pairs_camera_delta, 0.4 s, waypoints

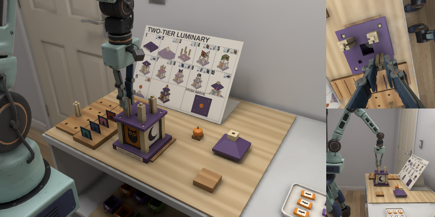R -109 -27 925, 3 85 52, -57 45 -69, 17. Base. Camera 1447, -3 -85 -53

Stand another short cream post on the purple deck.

position x=+0 y=+3 z=+2 rotation rx=+0.1 ry=+0.0 rz=-0.1 grip=-9 | base forward=+0 left=+0 turn_left=+0.0
